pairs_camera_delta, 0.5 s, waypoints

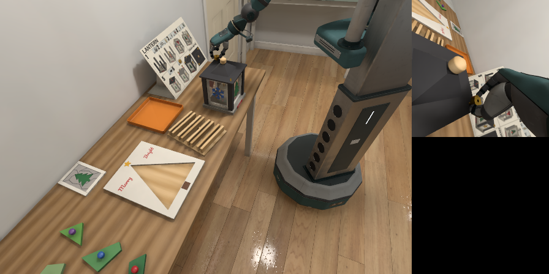R 50 -391 1091, -12 50 86, -97 11 -20, 12, tips 15 26 124, 15 63 125, 7 45 65. Base. Camera 1567, -9 -67 -74

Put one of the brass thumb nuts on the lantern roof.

position x=+1 y=+2 z=+3 rotation rx=-0.1 ry=-0.1 rz=+0.0 grip=-12 thumb thumb_x=+0 thumb_y=+5 thumb_z=-1 index index_x=+1 index_y=-5 index_z=-1 middle middle_x=+0 middle_y=+0 middle_z=+0 | base forward=+0 left=+0 turn_left=-0.1
